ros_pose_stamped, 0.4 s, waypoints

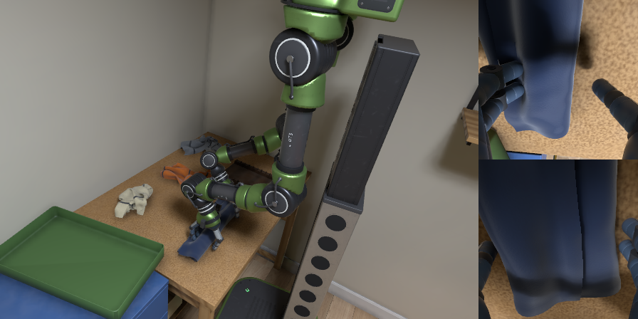R 314 -40 27, -9 2 -100, 99 -14 -9, 123, tips 0 -71 145, 12 69 147, -12 69 147. L 294 171 41, 4 -1 -100, -99 14 -4, 68, tips 0 43 146, 12 -42 147, -12 -42 147. Base. Camera -36 956 939, 25 -81 -52, -92 -37 13
right_pose: {position: {x: 0.3142, y: -0.0398, z: 0.0270}, orientation: {x: -0.755, y: -0.655, z: 0.027, w: 0.036}}
right_gripper: {position: 0.1228}
right_thumb: {thumb_x: 0.0000, thumb_y: -0.0706, thumb_z: 0.1451}
right_index: {index_x: 0.0115, index_y: 0.0692, index_z: 0.1469}
right_middle: {middle_x: -0.0115, middle_y: 0.0694, middle_z: 0.1467}
left_pose: {position: {x: 0.2936, y: 0.1707, z: 0.0411}, orientation: {x: -0.655, y: 0.755, z: -0.017, w: 0.012}}
left_gripper: {position: 0.0682}
left_thumb: {thumb_x: 0.0000, thumb_y: 0.0432, thumb_z: 0.1456}
left_index: {index_x: 0.0115, index_y: -0.0421, index_z: 0.1468}
left_middle: {middle_x: -0.0115, middle_y: -0.0420, middle_z: 0.1468}
base: {forward: 0.0000, left: 0.0000, turn_left: 0.000}

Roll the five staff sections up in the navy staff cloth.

right_pose: {position: {x: 0.3130, y: -0.0394, z: 0.0252}, orientation: {x: -0.755, y: -0.655, z: 0.027, w: 0.036}}
right_gripper: {position: 0.1205}
right_thumb: {thumb_x: 0.0000, thumb_y: -0.0678, thumb_z: 0.1455}
right_index: {index_x: 0.0115, index_y: 0.0672, index_z: 0.1469}
right_middle: {middle_x: -0.0115, middle_y: 0.0669, middle_z: 0.1467}
left_pose: {position: {x: 0.2932, y: 0.1707, z: 0.0403}, orientation: {x: -0.655, y: 0.755, z: -0.015, w: 0.011}}
left_gripper: {position: 0.0675}
left_thumb: {thumb_x: 0.0000, thumb_y: 0.0435, thumb_z: 0.1456}
left_index: {index_x: 0.0115, index_y: -0.0414, index_z: 0.1471}
left_middle: {middle_x: -0.0115, middle_y: -0.0408, middle_z: 0.1468}
base: {forward: -0.0002, left: 0.0001, turn_left: 0.000}
